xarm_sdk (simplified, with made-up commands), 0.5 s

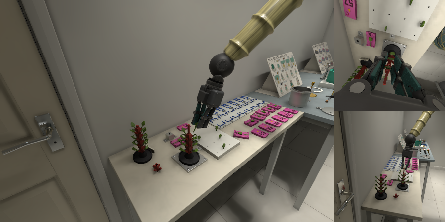R 767 48 161, 11 32 -94, -99 11 -8, 19. Camera 400 473 506, 72 -52 -46, -61 -79 -7
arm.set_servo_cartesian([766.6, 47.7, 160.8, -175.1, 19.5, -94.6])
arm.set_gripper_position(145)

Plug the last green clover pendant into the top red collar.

arm.set_servo_cartesian([761.5, 56.1, 152.8, -170.8, 19.2, -96.5])
arm.set_gripper_position(0)
